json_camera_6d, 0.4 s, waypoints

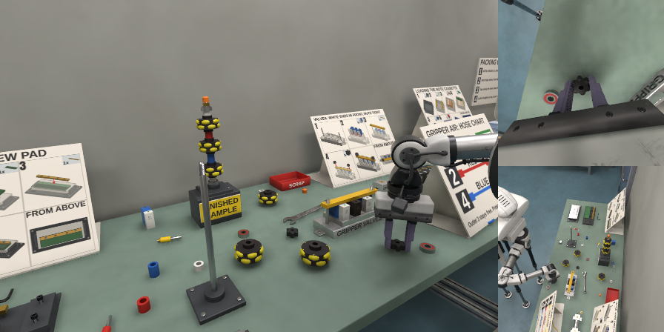R 352 184 640, 5 96 28, -93 -6 35, 30. Base. Camera 1238, -5 -96 -28
{"arm": {"position": [0.352, 0.184, 0.640], "rotation": [-0.353, 0.281, -0.892, -0.934, -0.056, 0.352], "gripper": 0.030}, "base": [0.000, 0.000, 0.000]}

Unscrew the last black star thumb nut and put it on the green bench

{"arm": {"position": [0.352, 0.186, 0.641], "rotation": [-0.353, 0.280, -0.893, -0.934, -0.051, 0.353], "gripper": 0.042}, "base": [0.000, 0.000, 0.000]}
